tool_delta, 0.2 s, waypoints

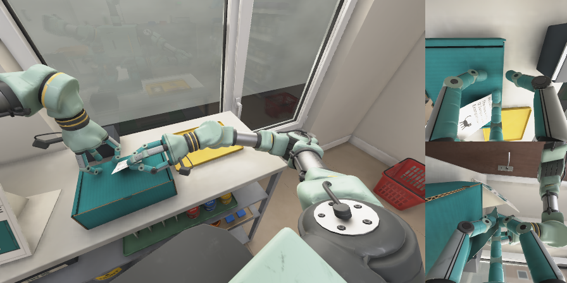R -212 327 294, -90 5 -44, -23 -90 36, 0, tips 0 -8 146, 6 4 146, -6 3 146. L -333 371 336, -3 100 7, -82 -6 57, 39, tips 0 28 146, 23 -14 146, -24 -14 147. Base. Camera 1287, 0 65 76, 100 0 0

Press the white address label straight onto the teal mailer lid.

R499500500t500508496i490493493m510495494 L500500502500500500502t500500500i503500501m500500500 B500500500
